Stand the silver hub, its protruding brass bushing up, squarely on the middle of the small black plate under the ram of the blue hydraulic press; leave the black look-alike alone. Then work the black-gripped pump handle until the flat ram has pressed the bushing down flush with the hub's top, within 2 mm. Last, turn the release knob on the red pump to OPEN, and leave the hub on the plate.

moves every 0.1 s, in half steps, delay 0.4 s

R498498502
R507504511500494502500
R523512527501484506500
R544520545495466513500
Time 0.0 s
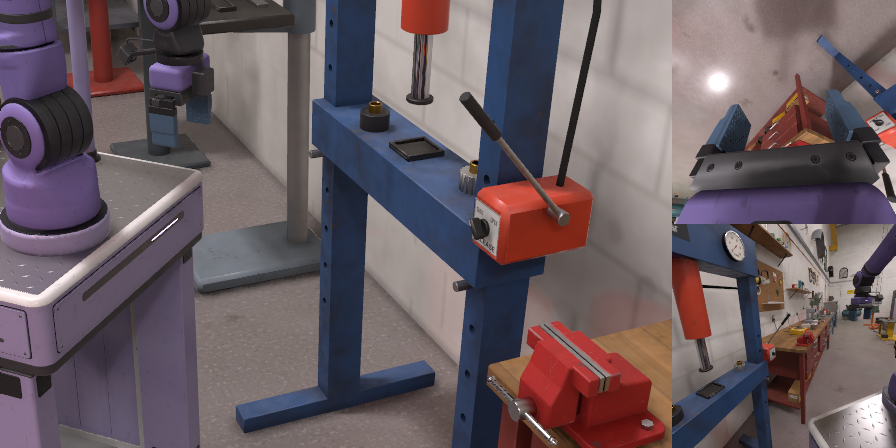C527 R441651612500600500535500594094e367552667

R557528558488446518500
R564532563482432522500
R561530561477426525500
R561528557473424523500
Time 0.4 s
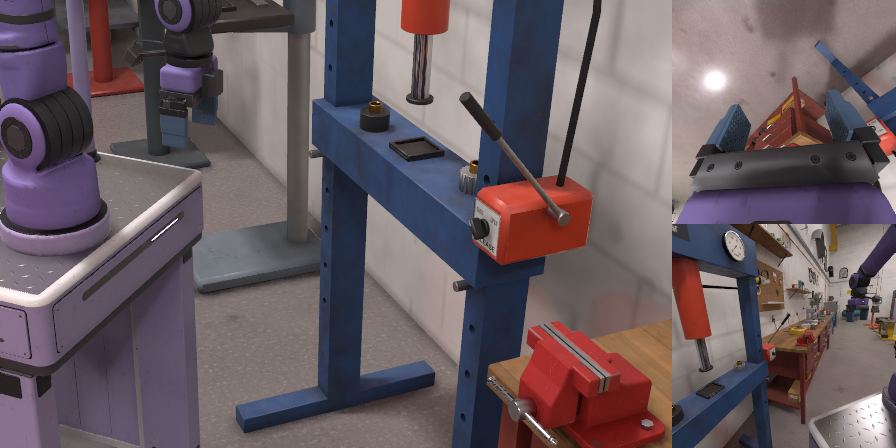C527 R445653616497600500527501596094e369552665

R563528557472424521500
R565528559472424519500
R565530561472424517500
R570532566470424518500
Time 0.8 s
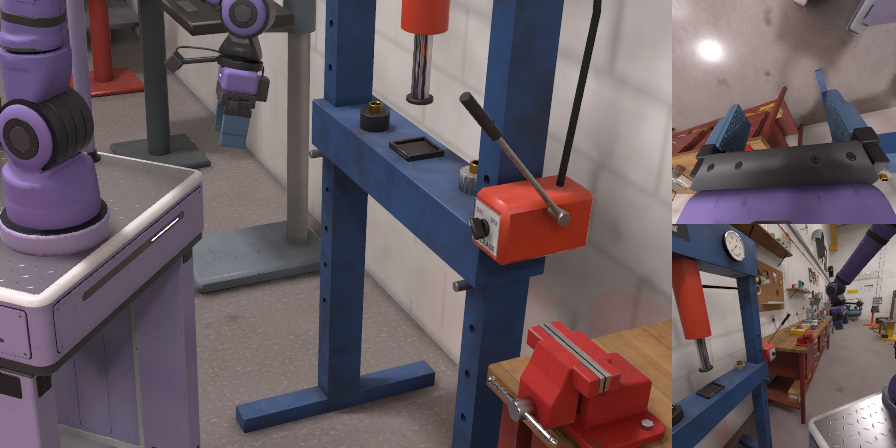C527 R459660629484597479474516595094e382551660

R575532570470424516500
R579532571469424514500
R581536575469422512500
R584538581469422510500
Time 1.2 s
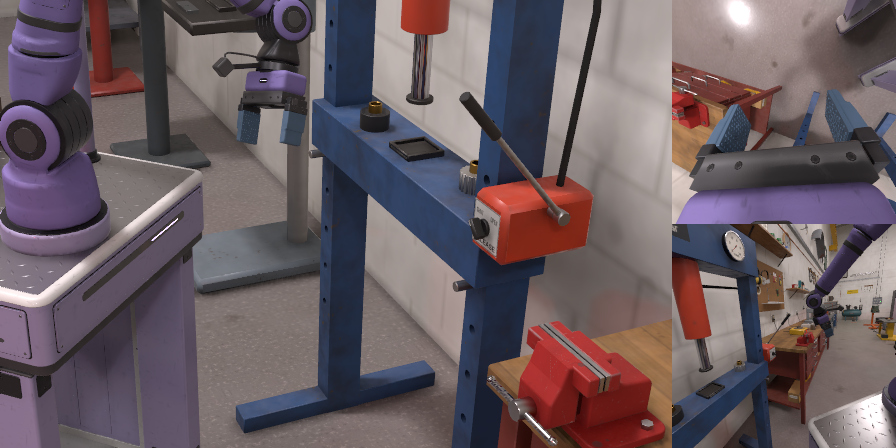C527 R474666642491586450424526560094e399553658

R587538587469424508500
R589540592470424505500
R589542592474426505500
R585542593476432501500
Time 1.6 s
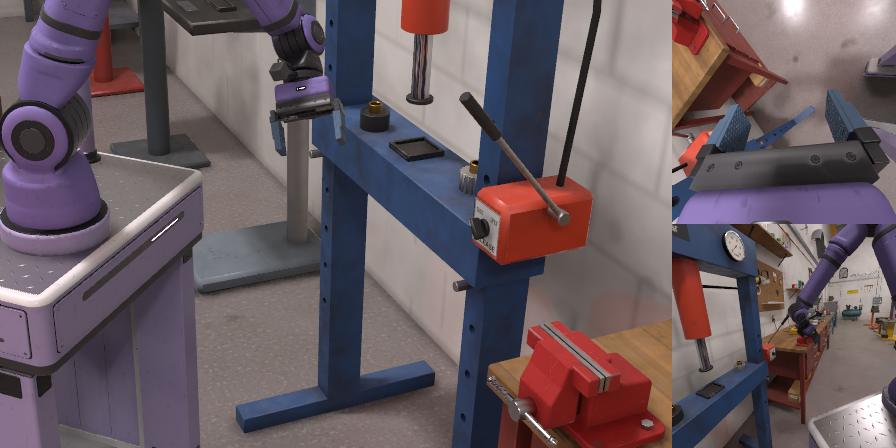C527 R492674658517572433403524501094e418559661

R586542595478434499500
R586542597479434496500e568554528
R581542593483438494500
R582544595485440492500
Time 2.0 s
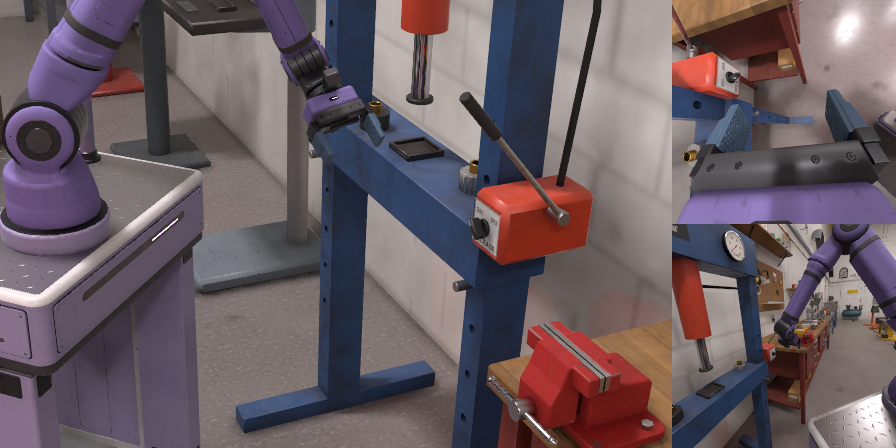C527 R511684678551560438417513445094e437569669

R580544597487442489500
R580544599488444487500
R578544600492448485500
R571540590496460486500
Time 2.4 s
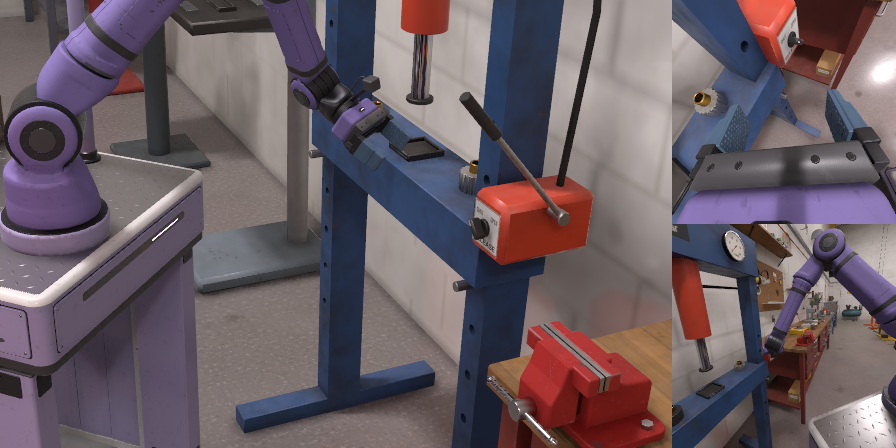C527 R530694701577550461453504412094e452580677

R564538583499472488500e551574520
R549528561503486490500
R534518536503494494500
R520506518504498496500
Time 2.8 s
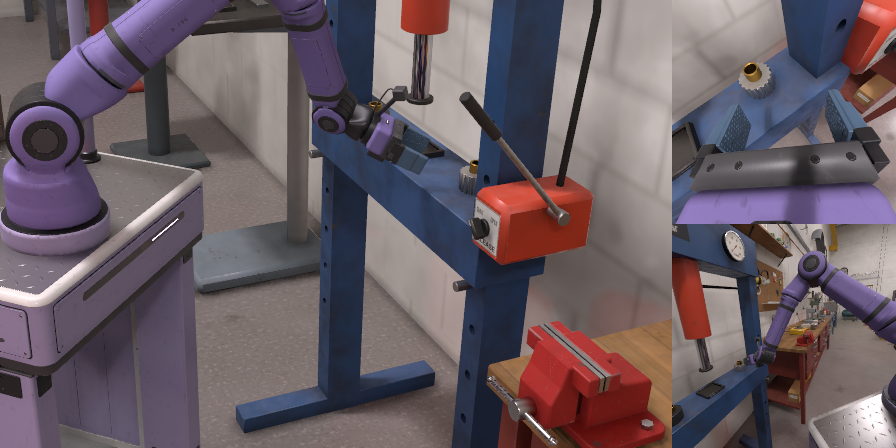C527 R547704723591540492492498400094e464594683

R509502505
R502498500
hold
hold
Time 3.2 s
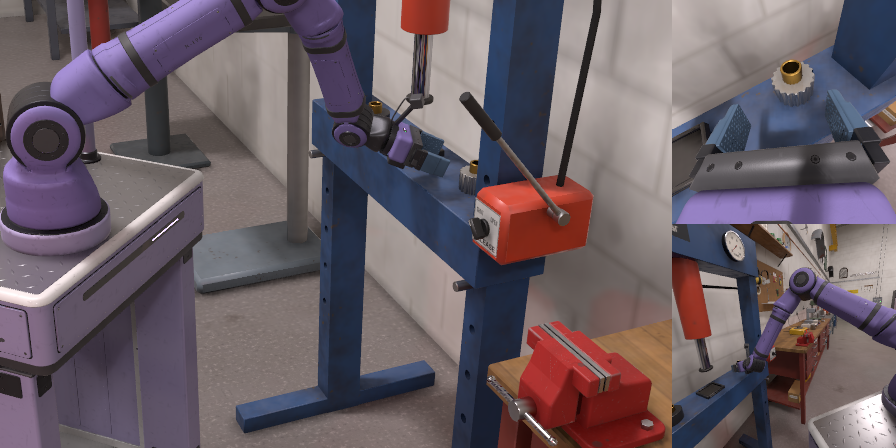C527 R557710736594535502502499400094e472607688

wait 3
R496496496
hold
R498496498
hold
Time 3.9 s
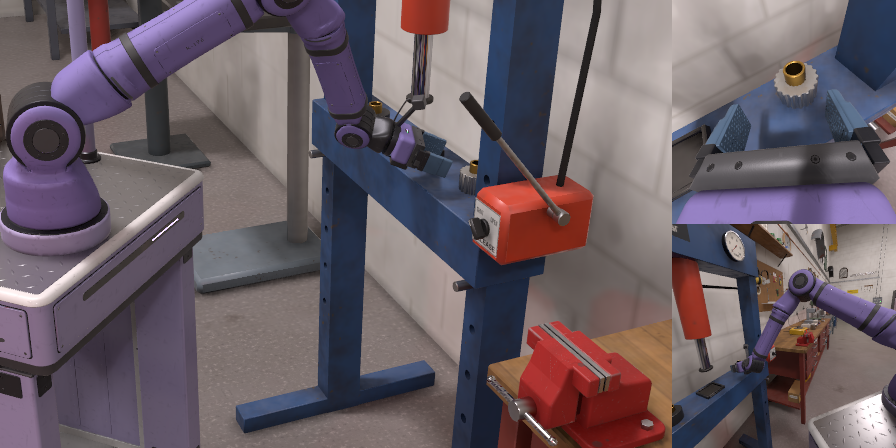C527 R558711737594534502502500400094e473609689

R498496500
R502498498
R517504490
R534512482500502500500
R544516483
R551516486500502500500
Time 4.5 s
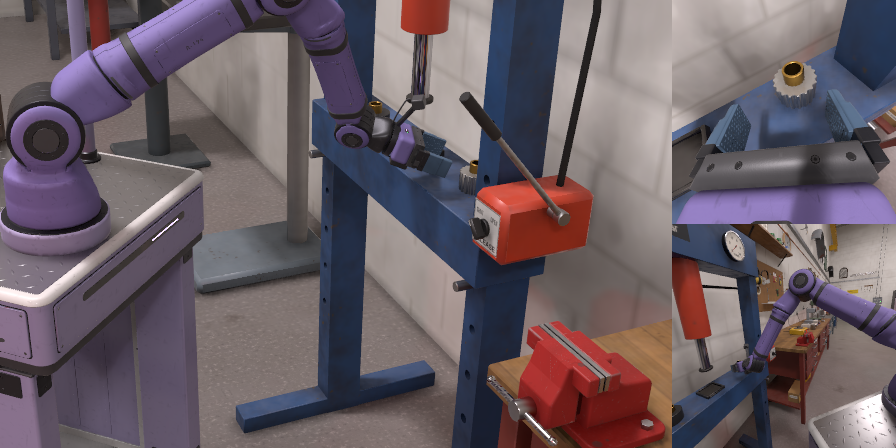C527 R557710736594534502502500400094e473608688

R549516492
R546516497
R538512500
R528508499
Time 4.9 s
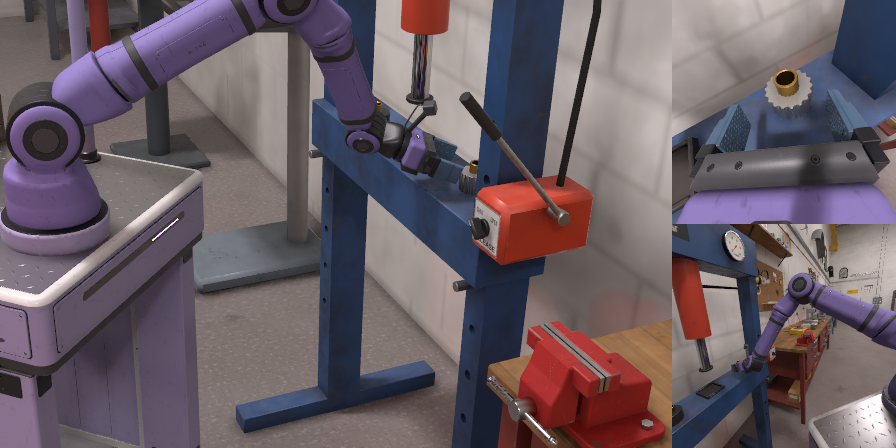C527 R564713734594534501501500400094e476612687

R514504500
hold
hold
hold
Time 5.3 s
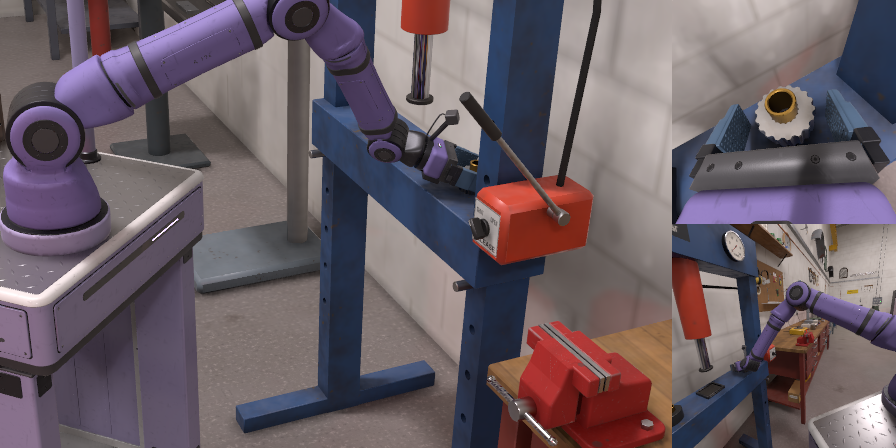C527 R575717733594534500500500400094e479619688

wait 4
R498496500500500500460
R498496500500500500460
R498498500500500500460
R498498500500500500460
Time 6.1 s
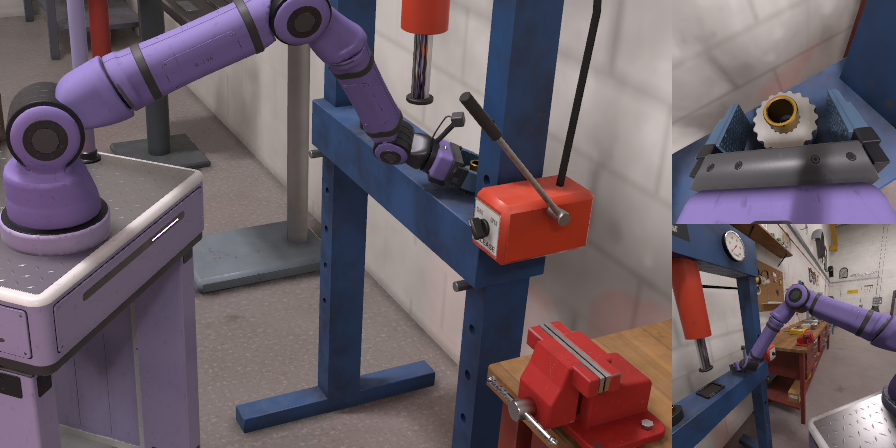C527 R577718733594534500500500400094e480621688

R495494505500500500490
R485478514502498500490
R475464529502496500490
R460460551502494498500
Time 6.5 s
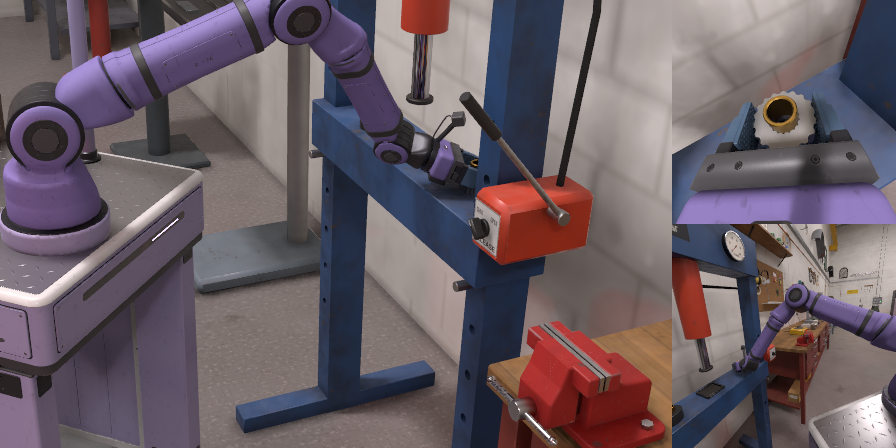C527 R577717733594534500501499400064e480621688

R444468571500492498500e481476526
R435478580500492498500
R433488582500490500500
R433492584500488500500
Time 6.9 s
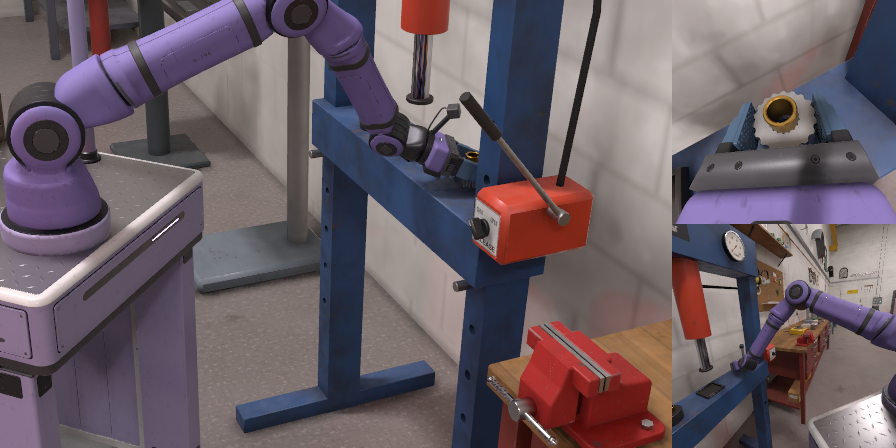C527 R574714737594535502503500400065e478618689

R442492571500490498500
R456494555
R472494533500496500500
R486494516
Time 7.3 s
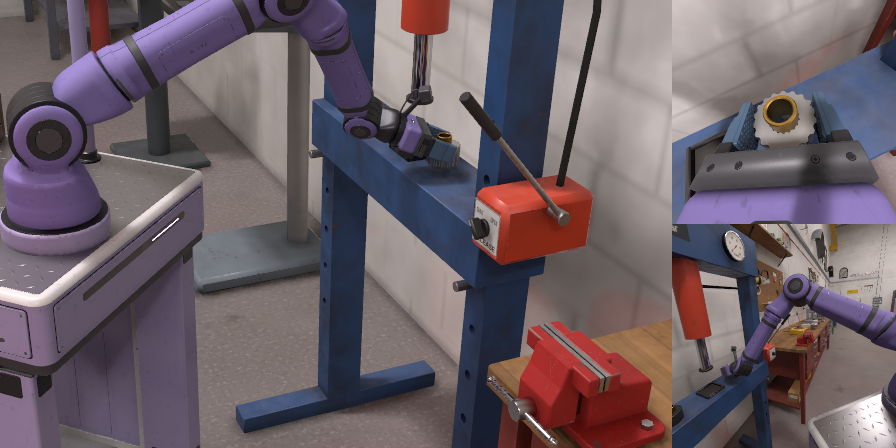C527 R561711753593535508509500400065e474614696

R493494505
hold
hold
hold
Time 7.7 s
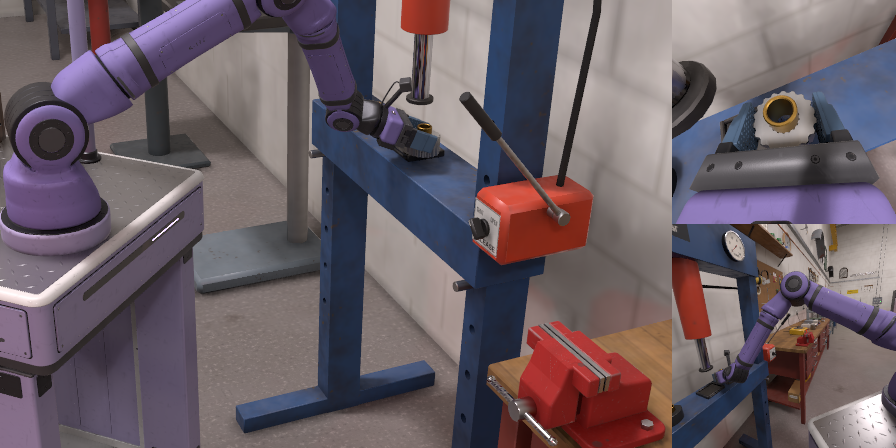C527 R552711766593534513514500401065e471613703

hold
hold
hold
R498494496
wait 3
R494494519
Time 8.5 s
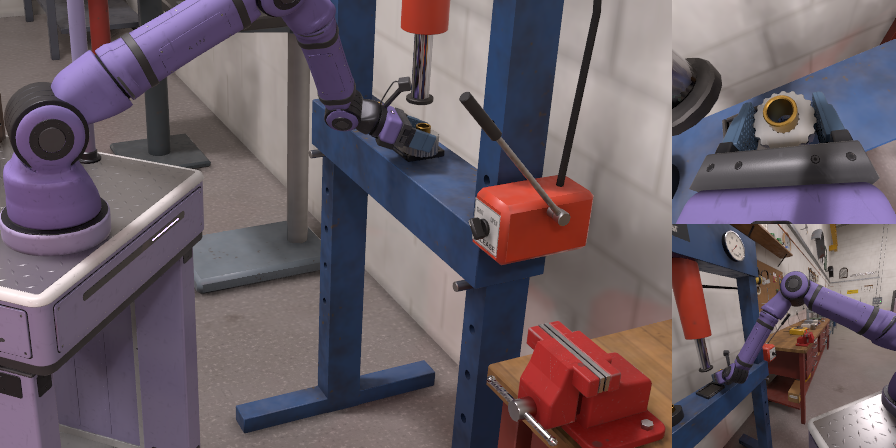C527 R552711766593535513514500401065e470613703

R493494543
R491494563e498522532
R491496563
R491506547
R493514527
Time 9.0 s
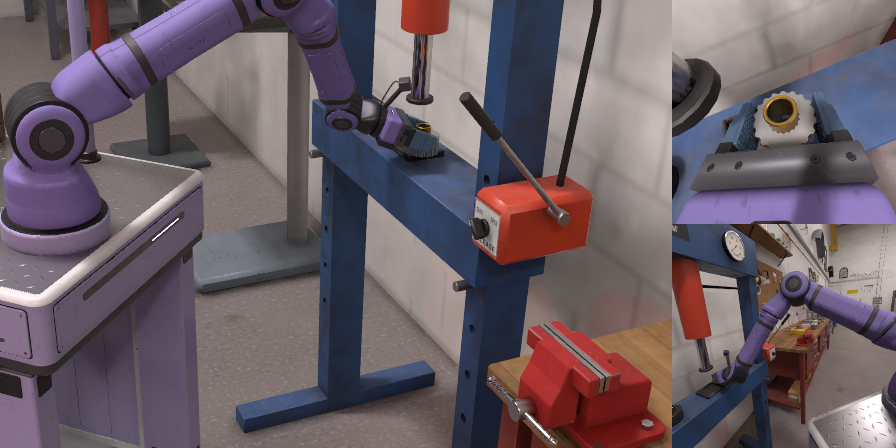C527 R552711767593534513514500401065e470613704

R497516508
R496514500
R496506496
hold
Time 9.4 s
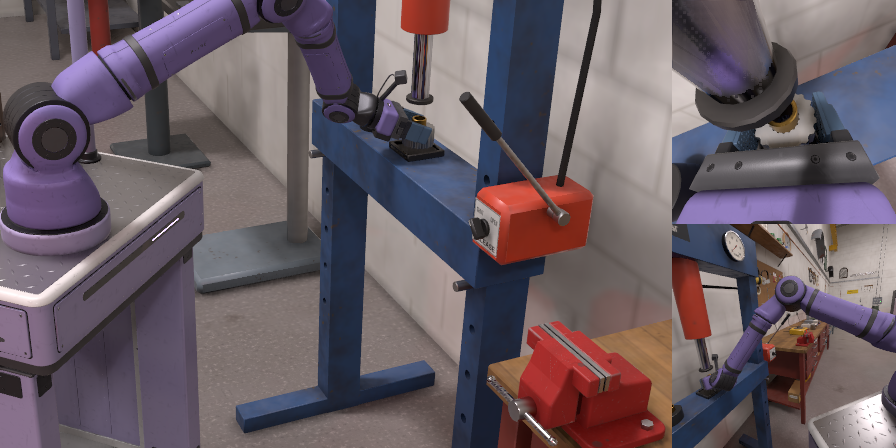C527 R550712780593534513514500401065e470618711

R496498498
hold
R498500498502500500529
hold
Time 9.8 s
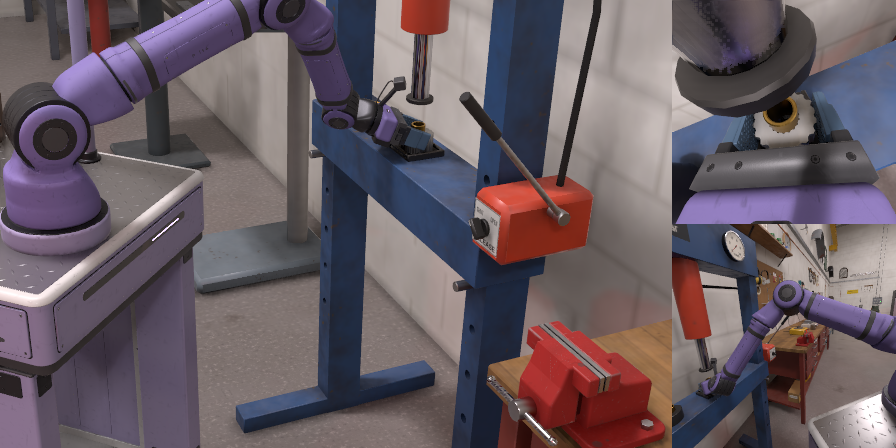C527 R550715781593534513515499401065e470621713

hold
hold
R494496499
R473488497
R451480494
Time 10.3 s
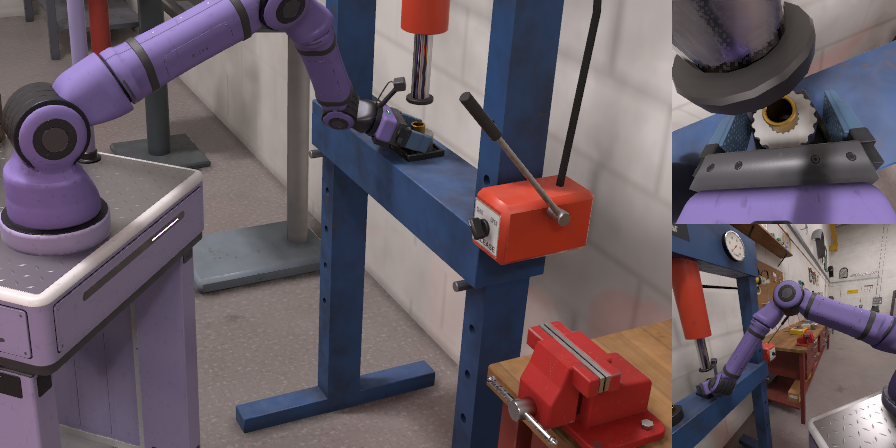C527 R550716781593534514515500401094e470622713

R426468488498500500500
R409462480
R409454460496504504500e465428476
R422450433495512509500
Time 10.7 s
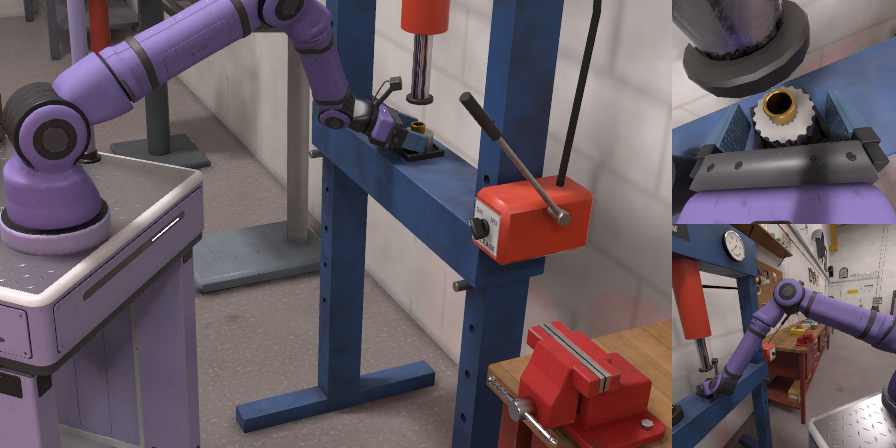C527 R547715781593534514515500401094e470620712

R448444403499528510500
R468442383505544509500
R481440369509556507500
R485438367511560505500
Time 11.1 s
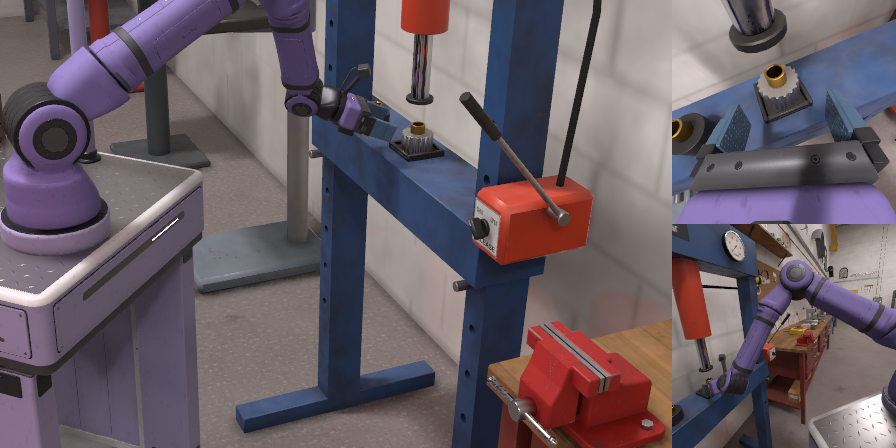C527 R529706773592537511512498401094e463607710

R489436372513562505500e472448447
R493430372514566502500e471452443
R498428375518568500500
R500422377520570498500
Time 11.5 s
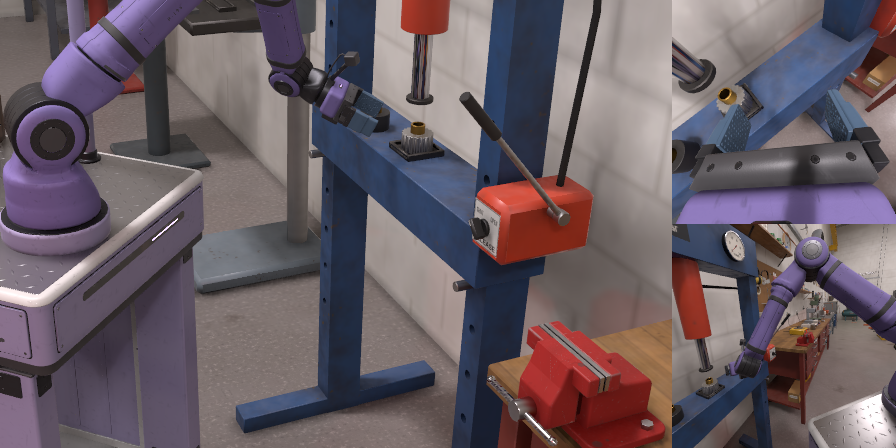C527 R523696751590542487485502401094e455591700

R504422383524570497500
R507418384528574495500
R505420389530574495500
R505418391532574494500
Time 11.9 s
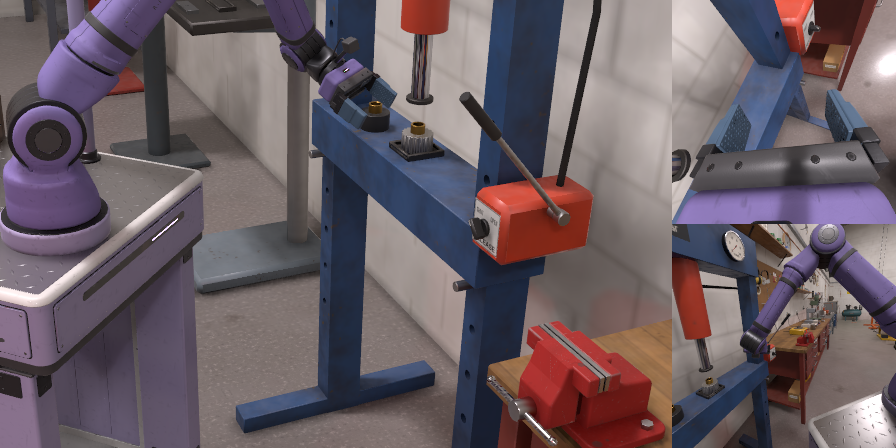C527 R521679721572548449436514424094e448580688

R506418393536574494500
R506420395538574494500
R508422394540574493500
R510424398541570491500
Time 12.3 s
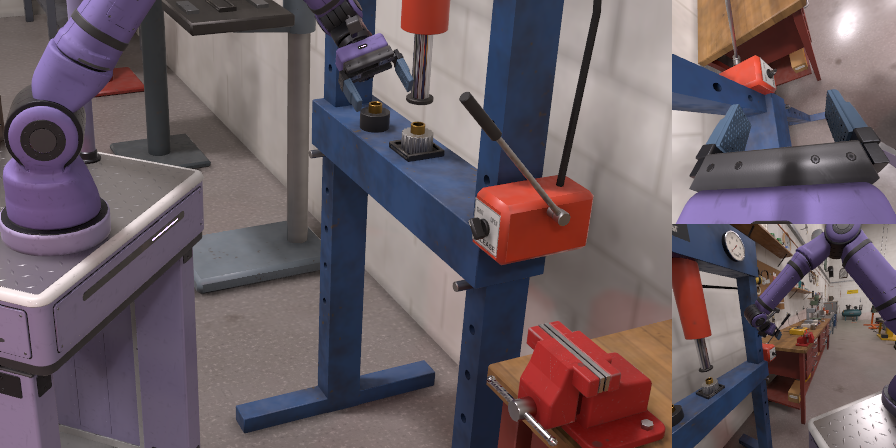C527 R523662696539559430408529473094e441572677

R516432399543568493500
R525442402546564495500
R539458403548560494500e524520431
R552474407546554495500
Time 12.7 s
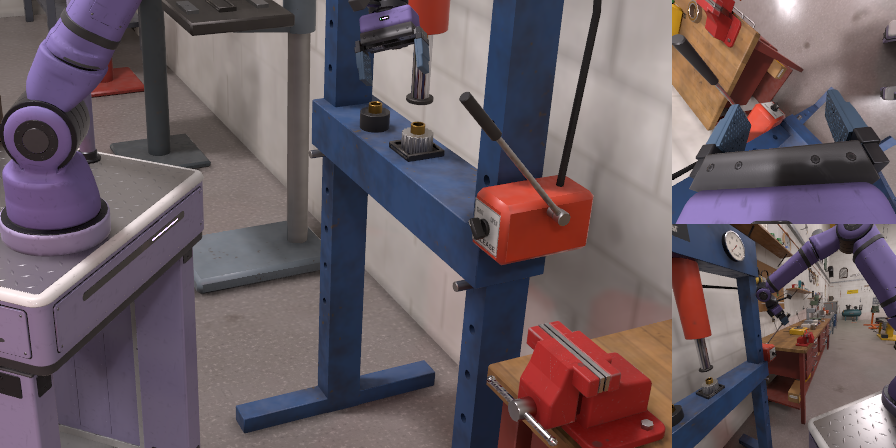C527 R525645673505579438412532534094e435567665

R566496408540546495500
R571516421530532495500
R564538448518518496500
R555554471508508497500
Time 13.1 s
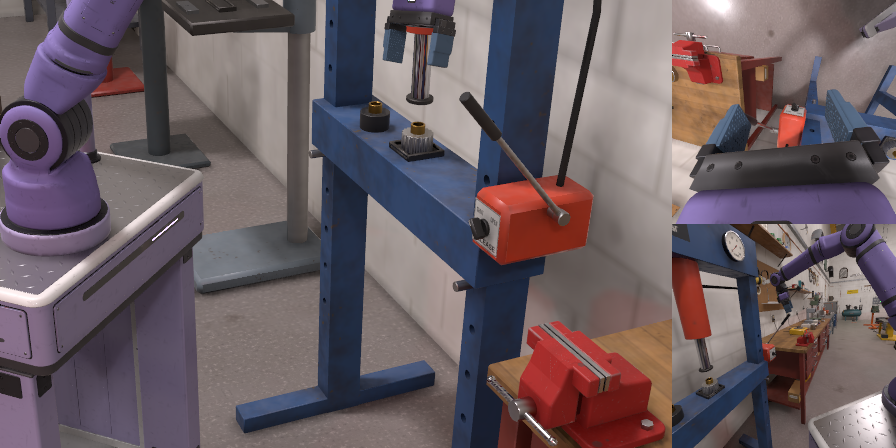C527 R532634652487595472440515579094e436568652

R540562497
R529562511
R522550514
R515534508
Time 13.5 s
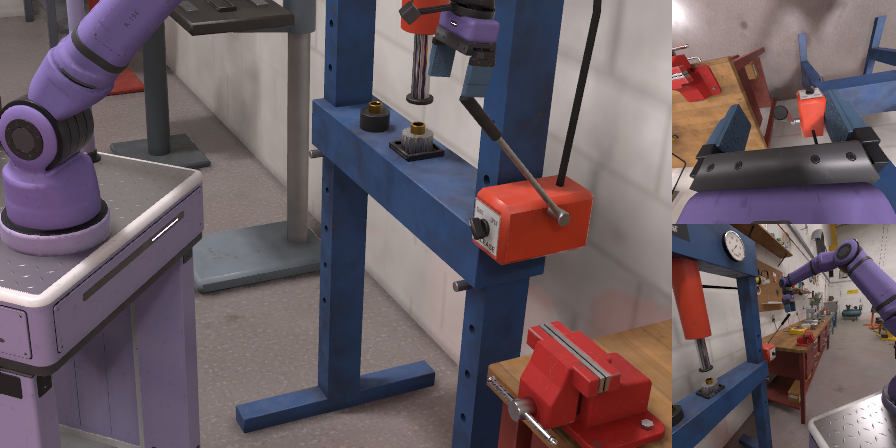C527 R547640637486599494459499591094e449579640

R507520505
hold
R498498502
hold
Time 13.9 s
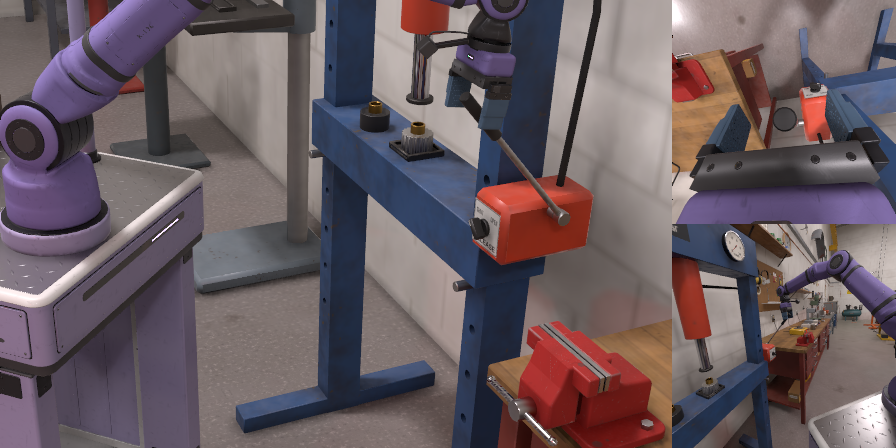C527 R554652638486599494459500591094e457586639

hold
hold
R498498502
hold
R498498504
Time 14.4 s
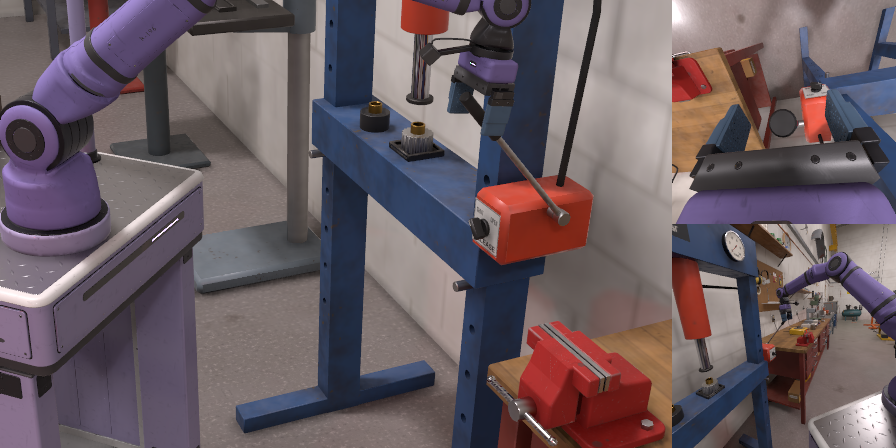C527 R555654639486599494459500591094e458588639

R496498504
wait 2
R496498502500500500460
R495498505500500500460
R494498503500500500460
R496498500500500500460
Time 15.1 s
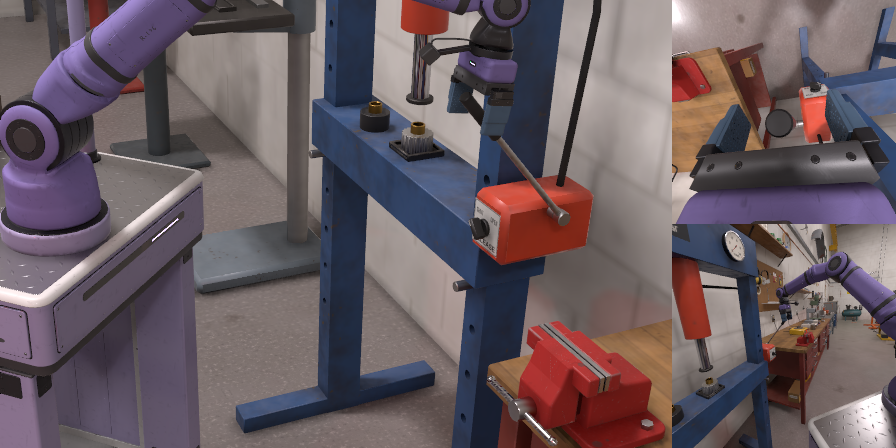C527 R554654639486599494459500591094e458588639

R498498500500500500460
R498496502500500500471
R498496502500500500500
hold
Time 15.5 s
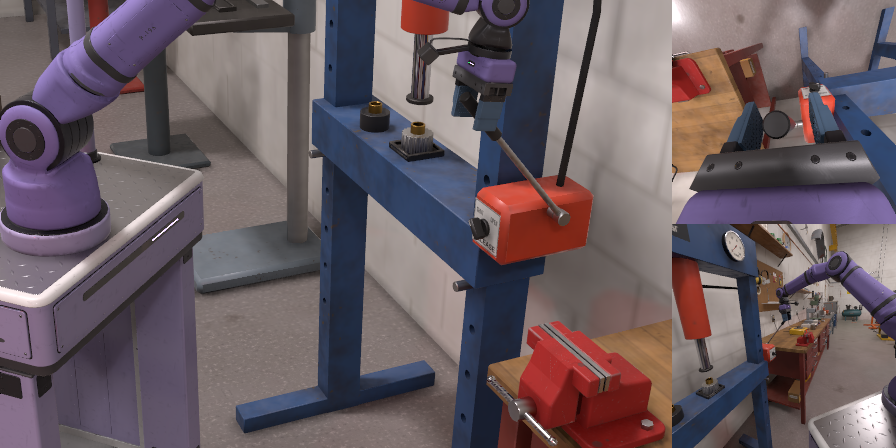C527 R554654640486599494459500591049e458587640

hold
R477522495507500489500
R456548485511500477500
R443574478514500468500
R441586477516500468500
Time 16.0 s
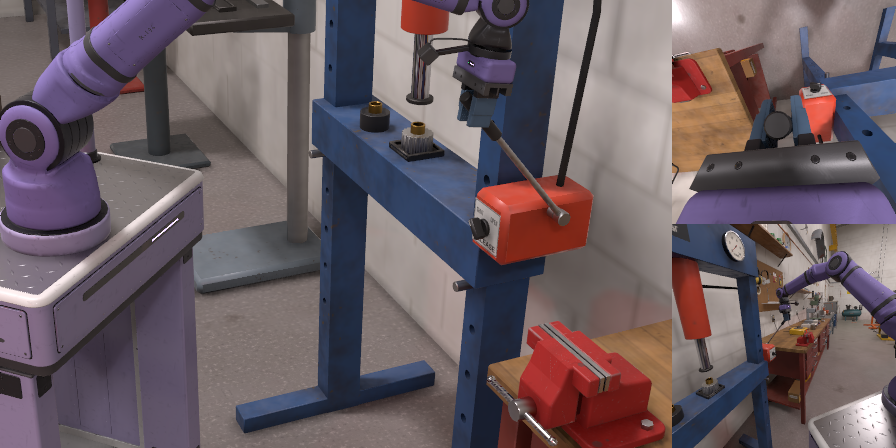C527 R554654639486599493459500591019e458587640

R443598480516500466500
R448606482516500468500
R456610487517500470500
R460616488515500470500
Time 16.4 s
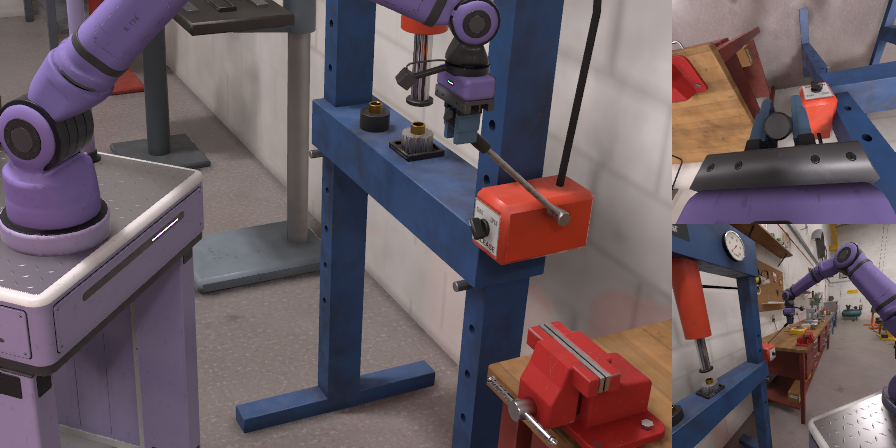C527 R548663636502600500459501591019e448580635

R471608493513500476500
R479590496510500485500
R490534501500500504500
R499476506493500525500
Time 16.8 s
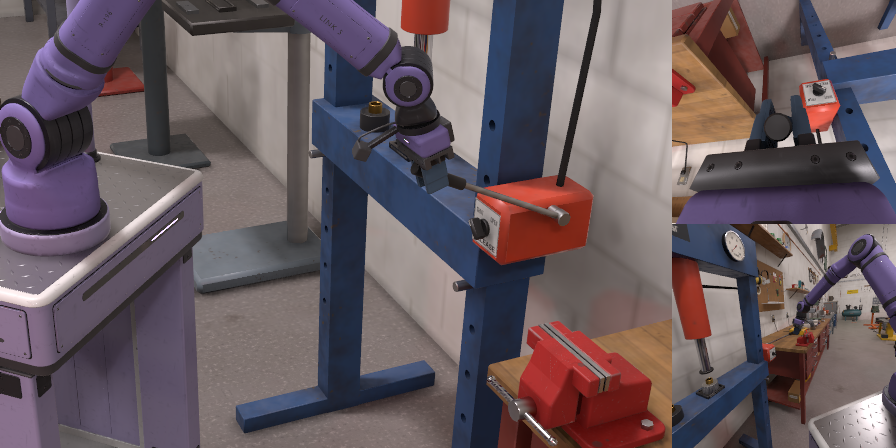C527 R538682632531594513459501591019e438576624

R509436511486500536500e515474573
R518424514484500538500
R526422517486500536500
R532420518486500534500
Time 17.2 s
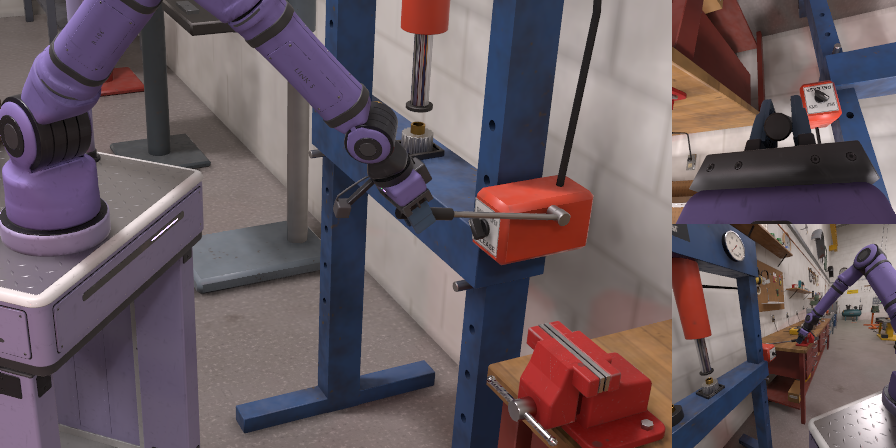C527 R535695631544588519459501591019e437581613

R539422522486500534500
R543426523488500532500
R545438521489500527500
R538452518492500521500
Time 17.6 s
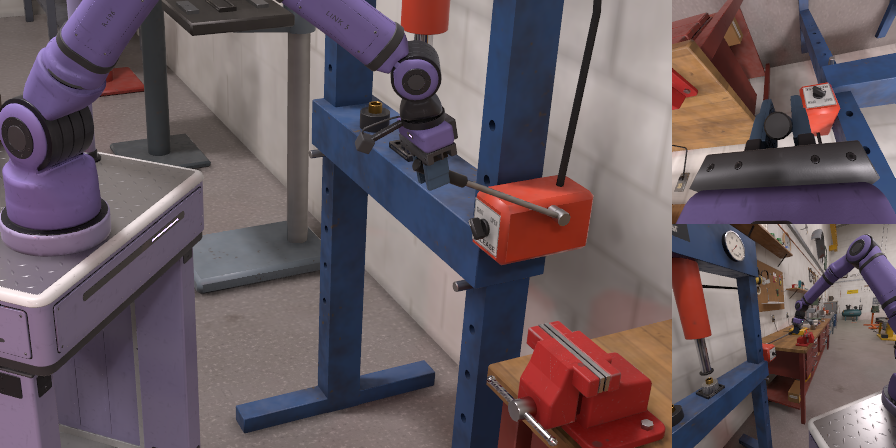C527 R540676633518598508459501591019e440576629

R502496504502500500500
R466542488512500479500
R447574478516500468500
R443588480518500466500
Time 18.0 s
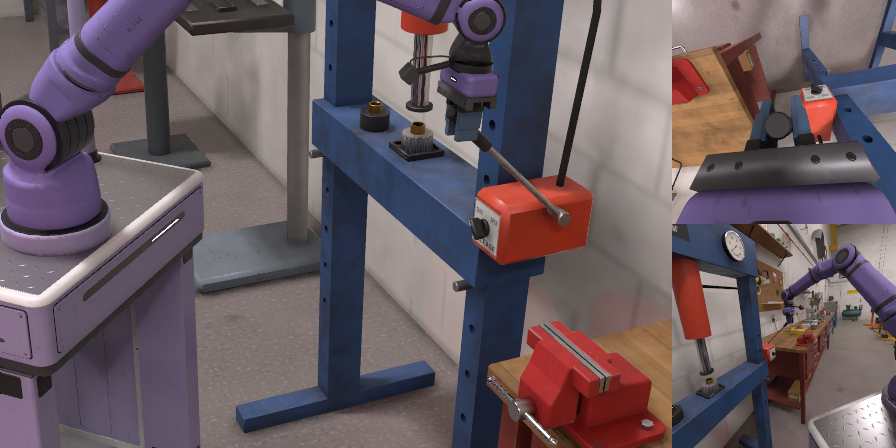C527 R551658638492600496459501591019e453583638

R443600480518500466500
R448608484516500466500
R456614487516500468500
R465614490515500470500
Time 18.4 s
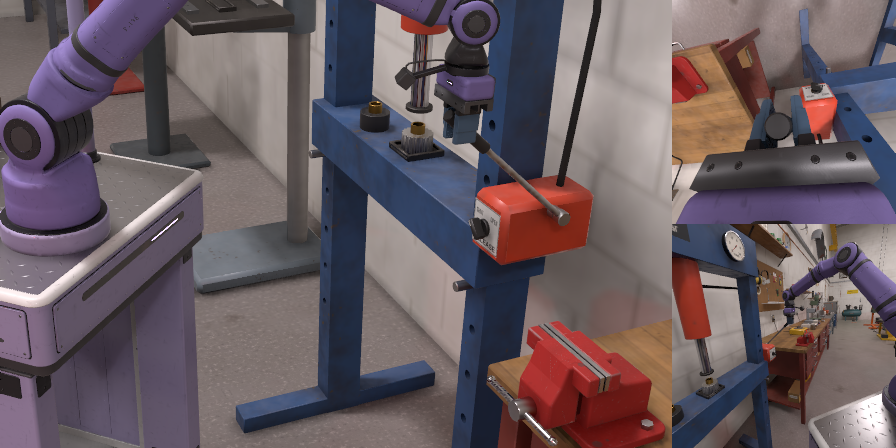C527 R547663636501600500459501591019e448580635

R473608493513500476500
R482590498510500483500
R492534503500500504500
R501474506491500525500
